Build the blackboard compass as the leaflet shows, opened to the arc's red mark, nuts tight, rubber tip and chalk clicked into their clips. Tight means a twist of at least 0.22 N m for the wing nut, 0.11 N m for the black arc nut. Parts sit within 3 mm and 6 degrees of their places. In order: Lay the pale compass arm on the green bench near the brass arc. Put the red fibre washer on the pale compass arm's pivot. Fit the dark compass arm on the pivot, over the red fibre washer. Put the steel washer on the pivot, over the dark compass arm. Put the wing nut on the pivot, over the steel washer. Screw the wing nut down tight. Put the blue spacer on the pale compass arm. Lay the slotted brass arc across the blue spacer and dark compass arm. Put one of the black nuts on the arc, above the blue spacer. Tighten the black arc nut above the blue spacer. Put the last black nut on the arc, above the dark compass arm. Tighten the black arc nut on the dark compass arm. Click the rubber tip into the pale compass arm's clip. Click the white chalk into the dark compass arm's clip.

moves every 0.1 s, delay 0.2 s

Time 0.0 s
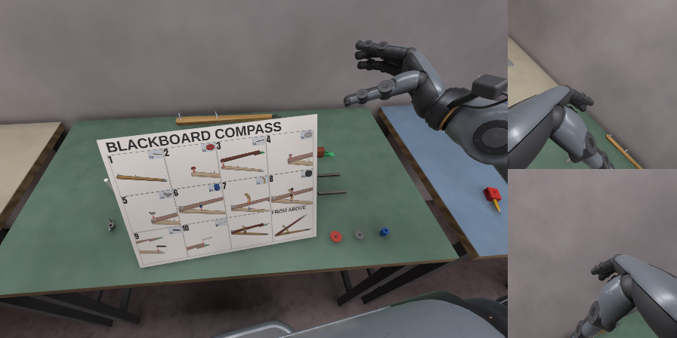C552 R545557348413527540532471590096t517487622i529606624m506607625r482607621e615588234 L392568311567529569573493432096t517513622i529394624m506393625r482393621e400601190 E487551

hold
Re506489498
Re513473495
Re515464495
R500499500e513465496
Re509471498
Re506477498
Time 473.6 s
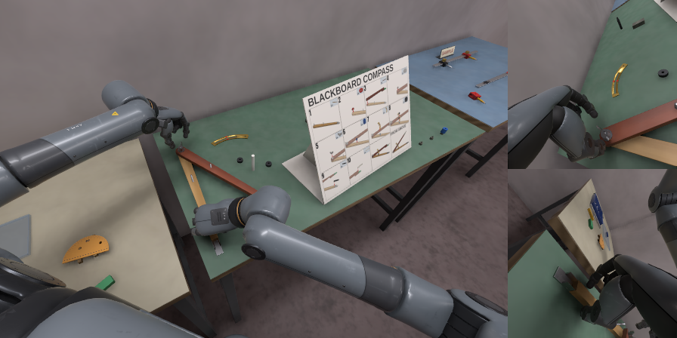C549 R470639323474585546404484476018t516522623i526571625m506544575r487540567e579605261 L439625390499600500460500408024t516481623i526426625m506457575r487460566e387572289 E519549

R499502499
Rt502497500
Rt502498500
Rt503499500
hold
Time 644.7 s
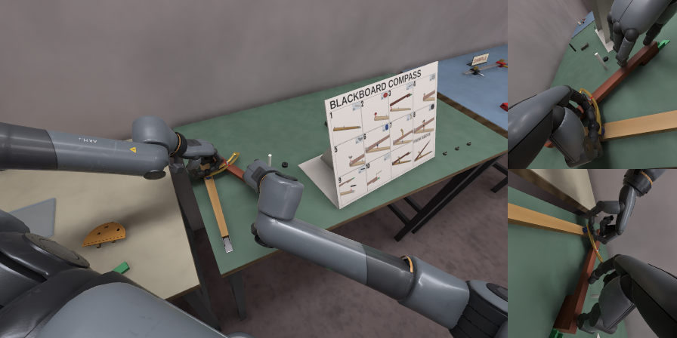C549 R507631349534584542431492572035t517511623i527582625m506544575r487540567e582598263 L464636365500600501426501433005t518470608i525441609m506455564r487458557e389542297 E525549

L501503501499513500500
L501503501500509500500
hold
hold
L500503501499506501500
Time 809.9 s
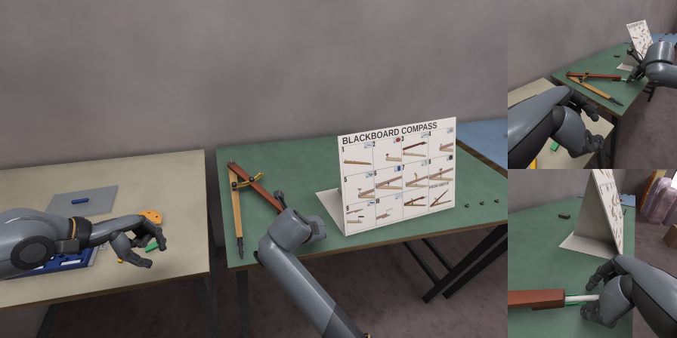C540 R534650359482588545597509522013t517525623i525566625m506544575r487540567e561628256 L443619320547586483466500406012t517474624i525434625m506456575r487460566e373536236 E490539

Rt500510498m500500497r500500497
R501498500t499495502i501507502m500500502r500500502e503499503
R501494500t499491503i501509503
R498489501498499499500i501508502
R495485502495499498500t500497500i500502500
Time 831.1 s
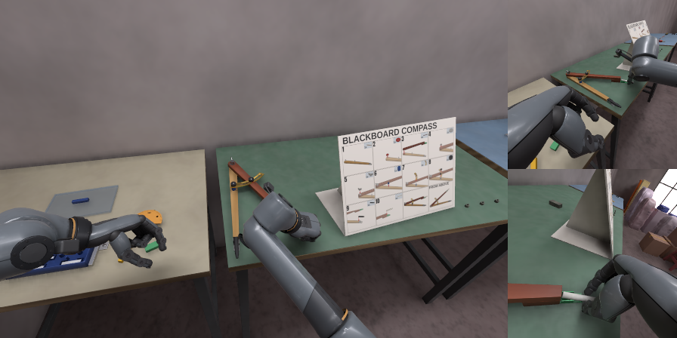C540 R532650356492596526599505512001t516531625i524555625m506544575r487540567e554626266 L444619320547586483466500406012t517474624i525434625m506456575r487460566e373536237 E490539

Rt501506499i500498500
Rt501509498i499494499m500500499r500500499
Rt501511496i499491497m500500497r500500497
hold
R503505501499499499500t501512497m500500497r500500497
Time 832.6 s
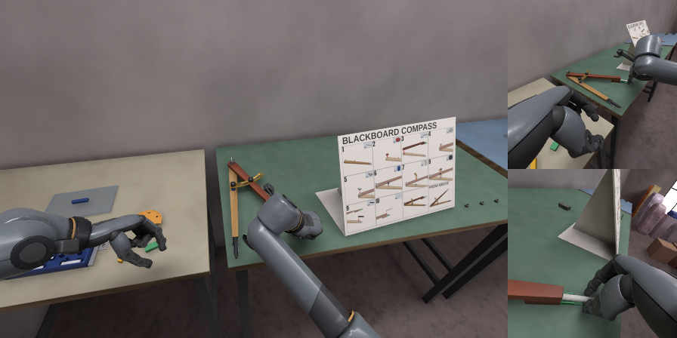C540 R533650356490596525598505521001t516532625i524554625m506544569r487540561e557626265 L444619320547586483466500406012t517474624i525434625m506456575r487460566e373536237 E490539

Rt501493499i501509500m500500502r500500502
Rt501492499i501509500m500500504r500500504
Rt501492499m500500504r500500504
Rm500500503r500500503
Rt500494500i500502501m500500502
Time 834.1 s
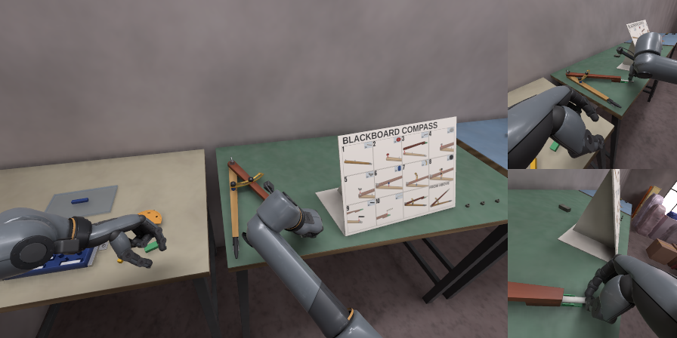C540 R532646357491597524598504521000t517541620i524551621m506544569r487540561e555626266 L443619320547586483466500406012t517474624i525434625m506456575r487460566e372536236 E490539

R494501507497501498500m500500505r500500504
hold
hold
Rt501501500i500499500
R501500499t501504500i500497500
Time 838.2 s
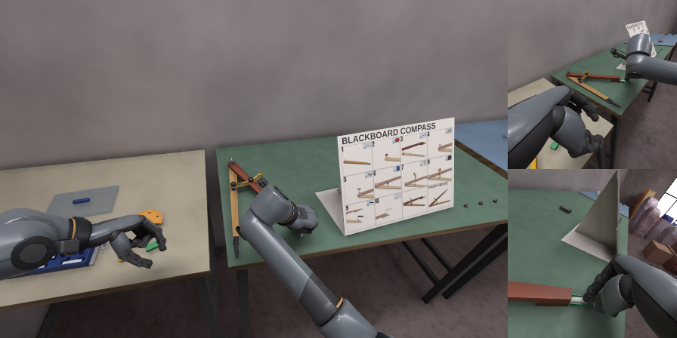C540 R531648361494597523598502519000t512546621i523543622m506544571r487541564e553625271 L444619321547587484466501406012t517474624i525434625m506456575r487460566e373537238 E490539

R501513501
R501509501
R501504501
R500500501
R500495501
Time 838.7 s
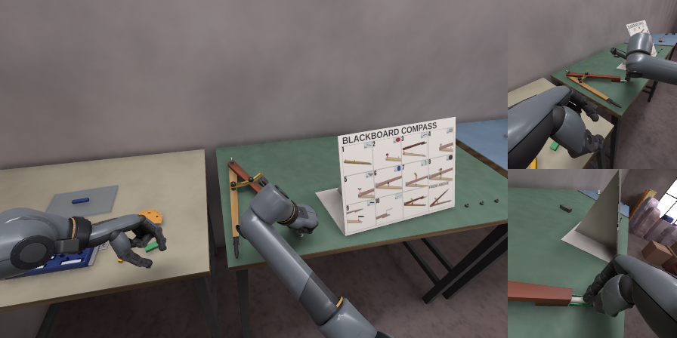C540 R531647359494598521598502520000t512546621i523543622m506544571r487541564e553625270 L444619320547586483466500406012t517474624i525434625m506456575r487460566e373536237 E490539

R500491500t505500500
R500493500t505496501i500505501m500500501r500500501
Rt505488502i501514503m500500503r500500502
R500500500t504483503i502521503m500500503r500500503
Rt504483503i502521503
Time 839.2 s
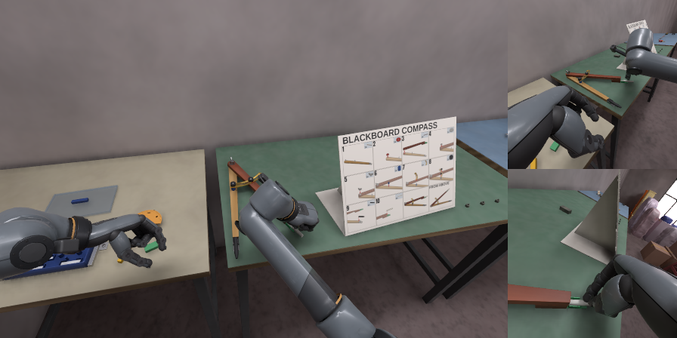C540 R531645359494598520598502520000t512545621i523544622m506544572r487541564e552624271 L444619320547586483466500406012t517474624i525434625m506456575r487460566e373536236 E490539

Rm500500501
hold
Rt501498500
hold
hold
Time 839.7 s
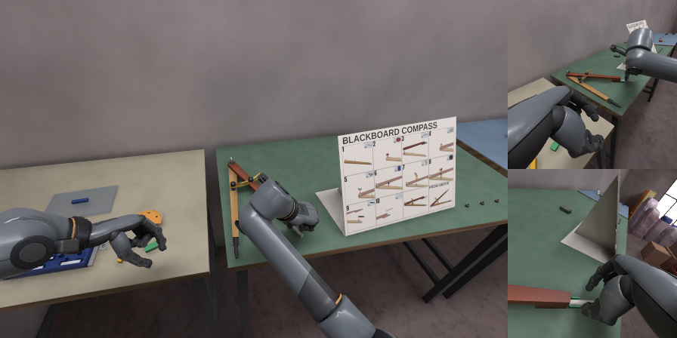C540 R531645359494598520598502520010t516528624i525565625m506544575r487541567e552624271 L443619320547586483466500406012t517474624i525434625m506456575r487460566e373536236 E490539

hold
R501502498
R503503495
R505504492
R505505492
R503508494
R501510498e505501497
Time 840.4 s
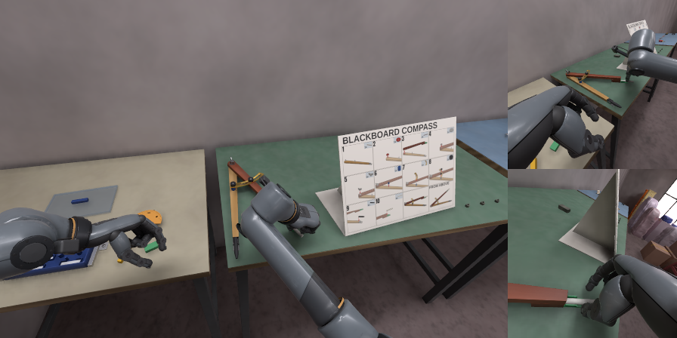C540 R532646357494598520598502520010t517527624i525565625m506544575r487541567e553625269 L444619320547586483466500406012t517474624i525434625m506456575r487460566e373536236 E490539

R500510500
R500508500
R500505500
hold
hold
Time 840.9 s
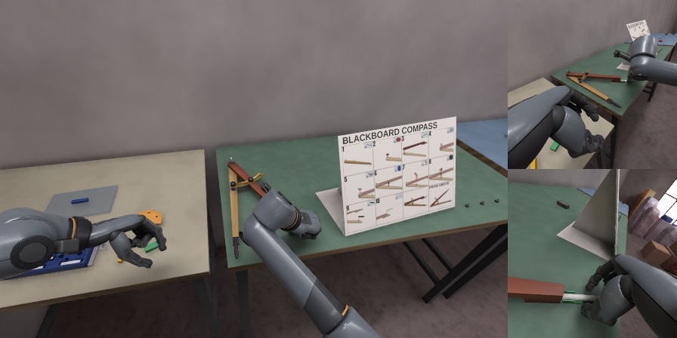C540 R532650356494598520598502520010t517528623i525565625m506544575r487541567e555626267 L444619320547586483466500406012t517474624i525434625m506456575r487460566e373536236 E490539

Rt500502500i500498500
Rt500505500i500495500
hold
Ri500495500
Rt500505500i500495500
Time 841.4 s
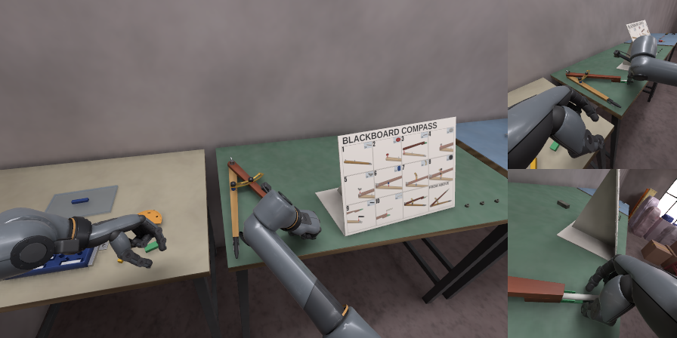C540 R532650356493598520598502520007t517529624i525562625m506544575r487541567e555626267 L444619320547586483466500406012t517474624i525434625m506456575r487460566e373536237 E490539

Rt500506500i500495500
Rt500507500
Rt500508499i500500499
Rt500510499i500501500
Rt500510499
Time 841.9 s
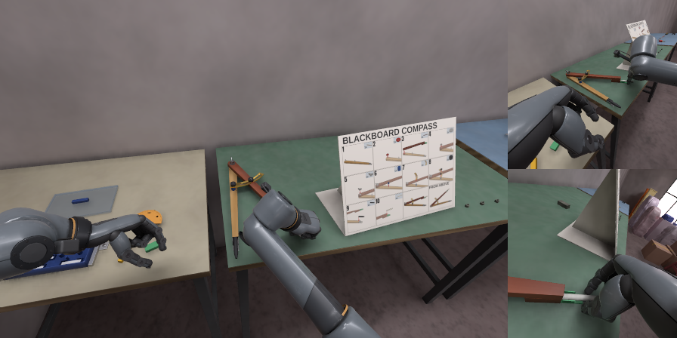C540 R532650356493598521598503520003t517531625i524557625m506544575r487541567e555626267 L444619320547586483466500406012t517474624i525434625m506456575r487460566e373536237 E490539

Rt500510499
Rt501508498i500496499r500500499
Rt501511496i500492497m500500498r500500497
Rt501514495i499489496m500500497
Ri499491496m500500497r500500497
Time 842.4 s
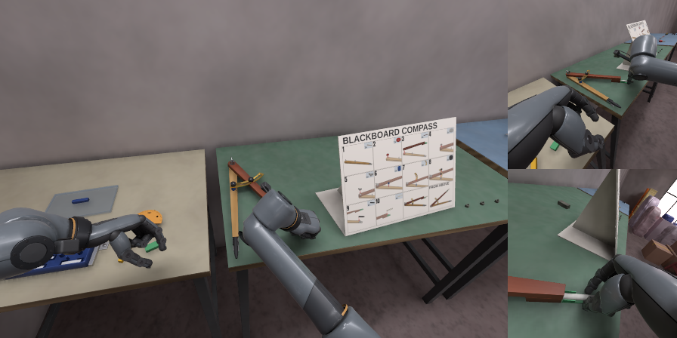C540 R532650356493598521598503520000t517536625i524556625m506544574r487541565e555626267 L444619320547586483466500406012t517474624i525434625m506456575r487460566e373536237 E490539

Rt501514495i499490496m500500497r500500497
Ri499491497m500500497r500500497
Rm500500497r500500497
Rm500500497r500500497
hold
R503503499m500500497r500501497
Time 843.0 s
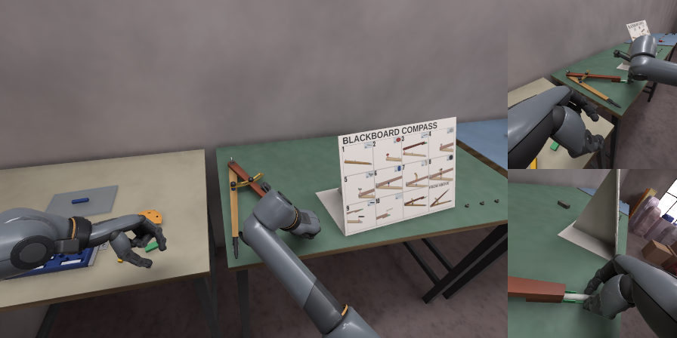C540 R532650356493598521598503520000t516536624i524556625m506544568r487541560e555626267 L444619320547586483466500406012t517474624i525434625m506456575r487460566e373536236 E490539

R503501499
R502499500m500500497
R501497500t502513496i499490496m500501498r500501499
Rt503511497i499492497m500501498
Rt503507498i500495498
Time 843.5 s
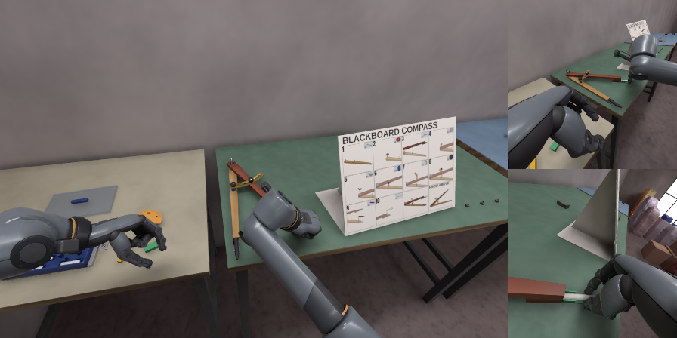C540 R532649356494598520598502519000t515537624i524556625m506544565r487542557e554626267 L443619320547586483466500406012t517474624i525434625m506456575r487460566e373536236 E490539

Rt503506499m500500501r500500501
Rm500499503r500499502
Rr500499503
R500501500m500499502
R500503500
R500504500
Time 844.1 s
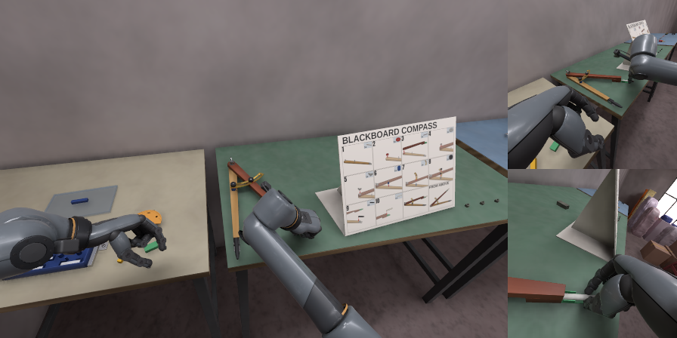C540 R532649356494598520598502520000t516537624i524557625m506544566r487542559e554626267 L443619320547586483466500406012t517474624i525434625m506456575r487460566e373536236 E490539

R500505500t502505499i500496499
Rt501502500i500499500
Rt500499500i500501500
Rt500498500
Rt500497500i500501500
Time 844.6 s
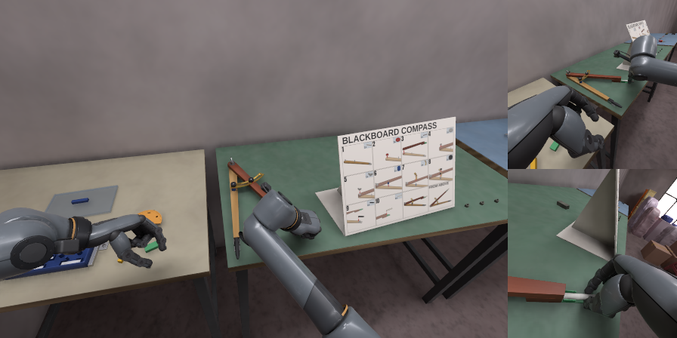C540 R532650356494598521598502520000t516537624i525559625m506544567r487542560e555626267 L444619320547586483466500406012t517474624i525434625m506456575r487460566e373536237 E490539

Rt500496500i500502500
Rt500491500i500505499m500500501r500500501
Rt501487500i501509499m500500504r500499504
Rt501486500i501506500m500500506r500499505
Rt501487501i500502501m500500506r500499505
Rt500490501
R500500499t500502500i500499499r500500502
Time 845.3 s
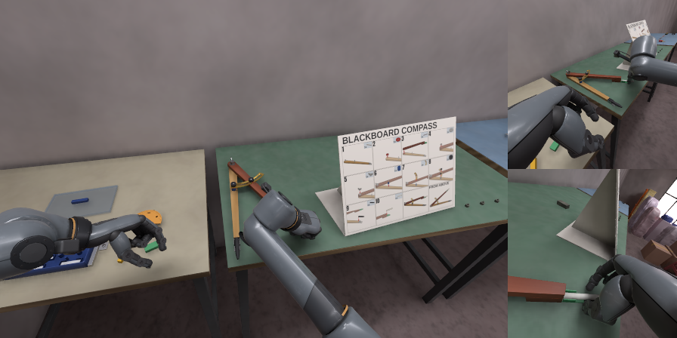C540 R533650356494598520598502520010t517528623i525567625m506543572r487541564e554626267 L443619320547586483466500406012t517474624i525434625m506456575r487460566e373536236 E490539

R500496500t500510499i500494498m500500499r500500499
R500488500t500515497i499491497m500500497r500500497
R500480500
R500480500t499495501i500504502m500500502r500500502
R500484500
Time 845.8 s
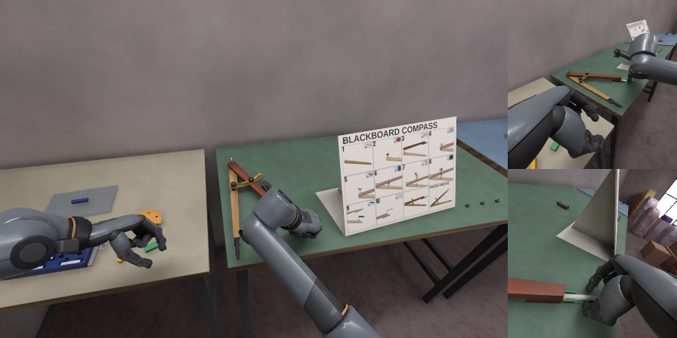C540 R532646356494598520598502520000t517535622i525559623m506544572r487540564e554625268 L443619320547586483466500406012t517474624i525434625m506456575r487460566e373536236 E490539

R500491500
Rt500497501
Ri500501500
hold
hold
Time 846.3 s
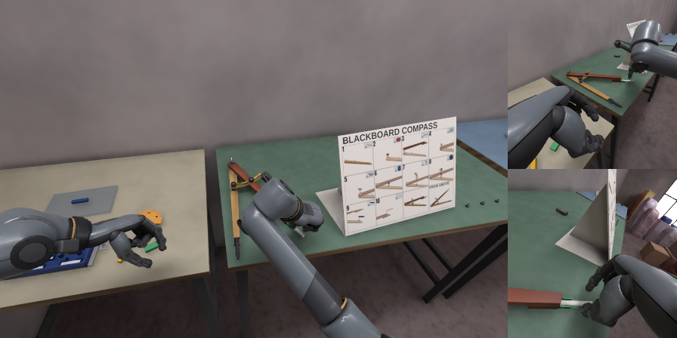C540 R532641356494598520598502520010t516527624i525565625m506544574r487540567e553625269 L443619320547586483466500406012t517474624i525434625m506456575r487460566e373536236 E490539

R500497500
R500494500500499500500
R499491500500496500500
R498489500501493501500
R496487501502488501500
R494487501503483502500
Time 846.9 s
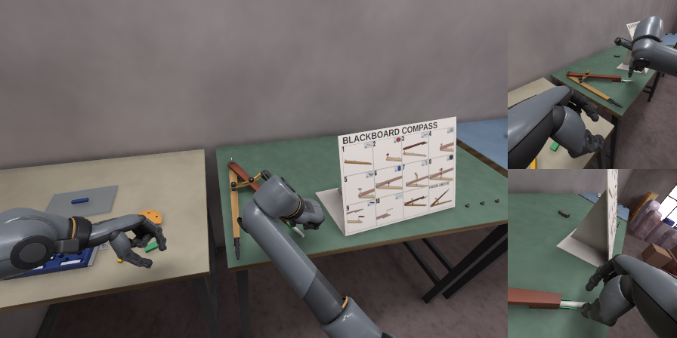C540 R532637356492598520597502525010t516527624i525565625m506544574r487540567e554625269 L444619320547586483466500406012t517474624i525434625m506456575r487460566e373536236 E490539

R493489502503478503500e521501493
R492491502504474503500e525500492
R491492502504473503500
R491491502504474503500
R492491502504474503500
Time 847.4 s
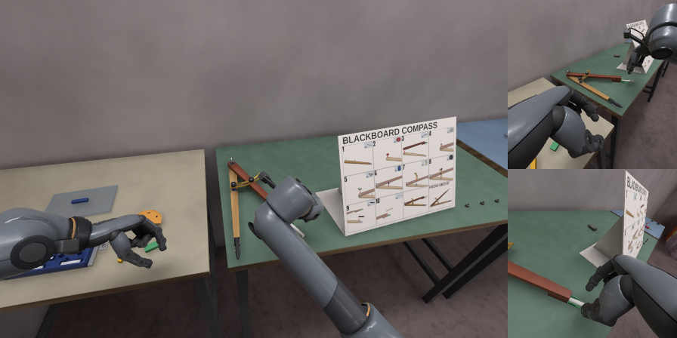C540 R527631357480596520578503562010t516527624i525565625m506544574r487540567e564625266 L443619320547586483466500406012t517474624i525434625m506456575r487460566e372536236 E490539

R492492503504473503500
R492492503503473504500e522495495
R492491503503474505500e521493498
R492491503502474505500
R491492504501473505500
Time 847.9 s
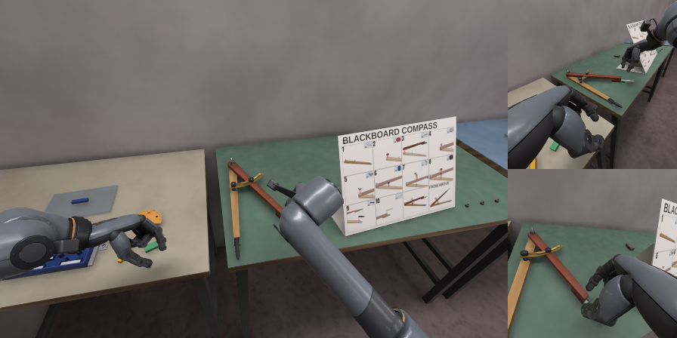C540 R522627358465593512538502592010t516527624i525565625m506544574r487540567e576623263 L443619320547586483466500406012t517474624i525434625m506456575r487460566e373536236 E490539

R491492504500473505500
R491491505500474505500
R491491505500474505500
R491491504500474506500
R492492503500477505500
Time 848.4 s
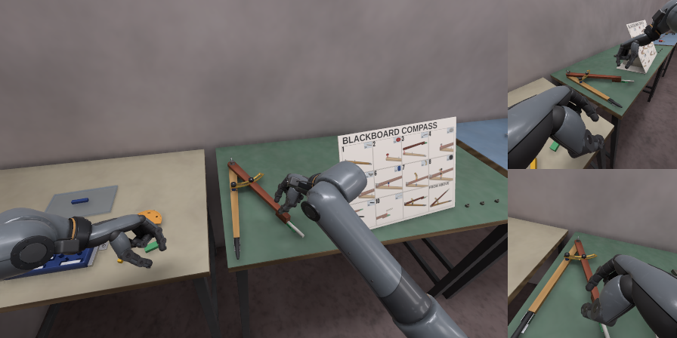C540 R517623359457590495494502600010t517527624i525565625m506544574r487540567e582619266 L443619320547586483466500406012t517474624i525434625m506456575r487460566e373536236 E490539

R493494503501482504500
R495495502500487503500
R497496501500491502500
hold
hold
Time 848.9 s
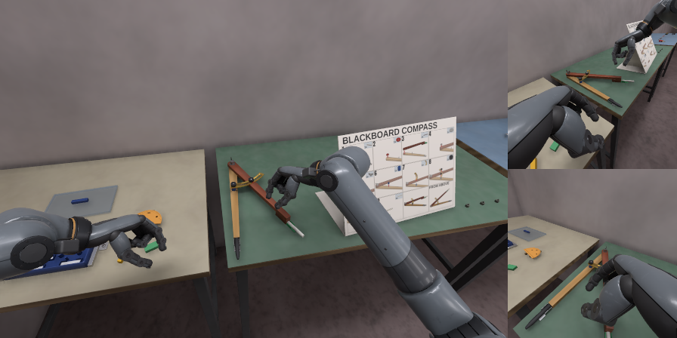C540 R513619360455587480460500591010t517527624i525565625m506544574r487540567e584614274 L443619320547586483466500406012t517474624i525434625m506456575r487460566e373536236 E490539

R500500500500500500500
hold
R500500500t500499500i500501500 Lt500501500i500499500
R502500498 L500499500
R504498495t500498500i500502500 L500498500t500503500i500497500
R508496490t500497500i500503500 L500497500t500503500
R511495486t500498500i500502500 L500496499t500503500i500497500
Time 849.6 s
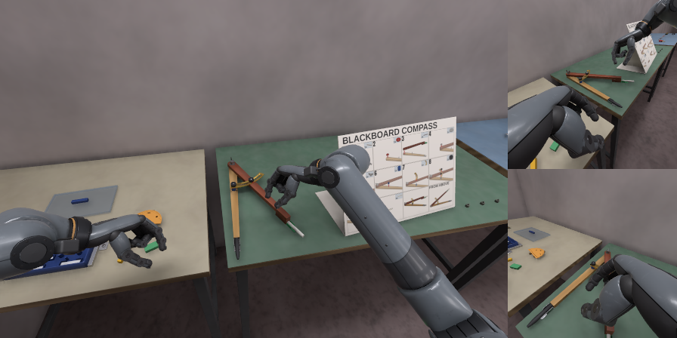C540 R513619360455587479457500590011t516527624i525566625m506544574r487540567e584614275 L443619320547586483466500406013t517474624i525433625m506456575r487460566e373536236 E490539

R512494484t500495500i500505500 L500495499t500504500i500496500
R512494482t500498500i500502500 L501495500t500503500i500497500
R512493482t501493500i501506500 L501496500t500506500i501495500
R513493483t500498500i500501500 L500496500t500502500i500498500
R513493483t500494500i500506500 L500495500t500506500i501494500
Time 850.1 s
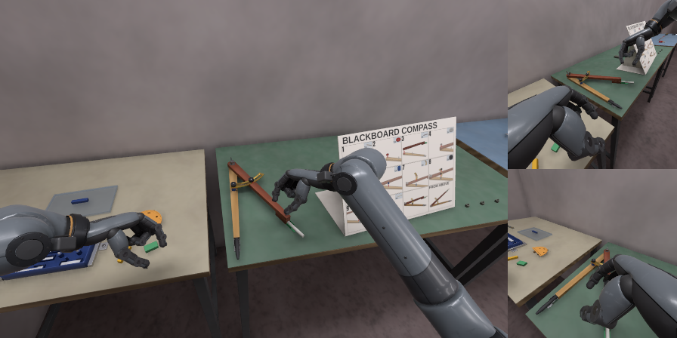C540 R519616352455587479458500591018t516522624i526571625m506544574r487540567e590615267 L444616320547586483466500406021t517479624i526428625m506456575r487460566e373536235 E490539

R513494482t500499500i500501500 L500495500t500502500i500498500
R512494482t500494500i501506500 L500495500t500507500i501493500
R512493483t500498500i500501500 L500495500t500502500i500498500
R513493483t500493500i500506500 L500495500t500507500i501494500
R513494483t500498500i500501500 L500495500t500502500i500499500
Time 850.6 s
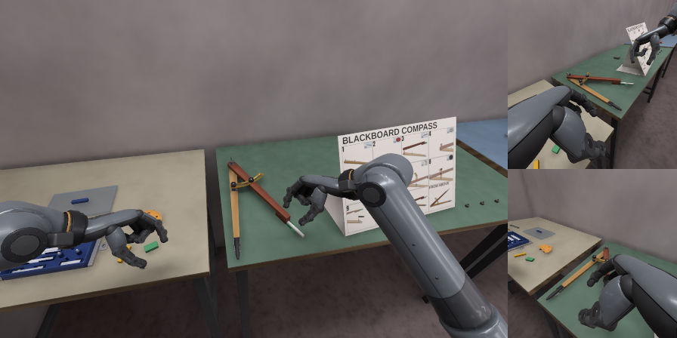C540 R525613343455587479458499591026t517517624i526576625m506544574r487540567e593615260 L444614320547586483466500406029t517485624i526422625m506456575r487460566e373535234 E490539

R512494483t500494500i500506500 L500495500t500507500i501494500
R511494485t500499500i500502500 L500496500t500502500i500498500
R508496489t500494500i500507500 L500497500t500506500i500494500
R505498493t500493500i500507500
R503499497
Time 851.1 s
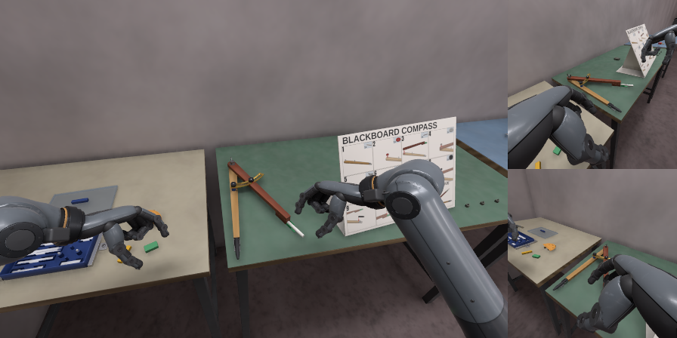C540 R532609333455587479458500591035t516511624i527582625m506544574r487540567e597614251 L444612320547586483466500406040t517492624i527415625m506456575r487460566e373535233 E490539

hold
hold
hold
hold
hold
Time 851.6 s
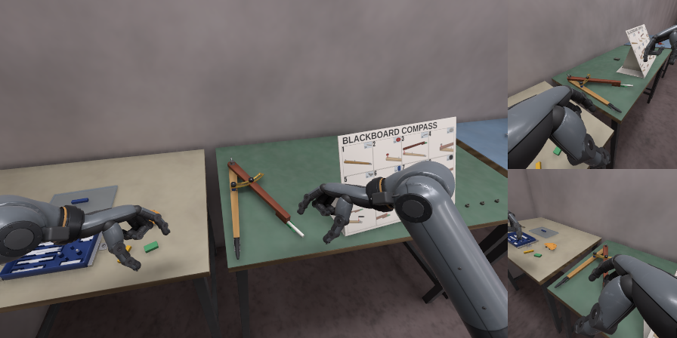C540 R533609332455587479457500591046t516504624i527589625m506544574r487540567e597614250 L444611320547586483466500406046t517496624i527412625m506456575r487460566e373534233 E490539

hold
hold
hold
hold
hold
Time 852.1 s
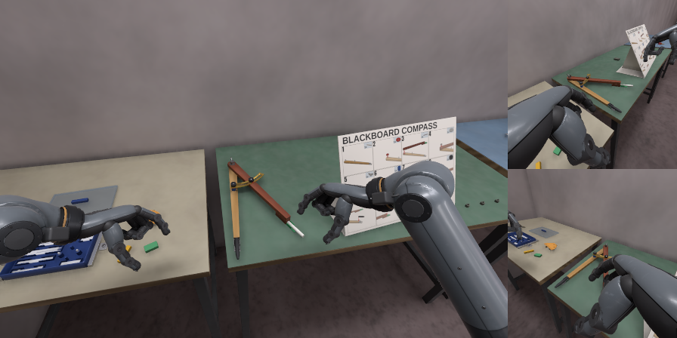C540 R533609332455587479457500590046t516503624i527589625m506544574r487540567e597614250 L444611320547586483466500406046t517496624i527412625m506456575r487460566e373534233 E490539

done
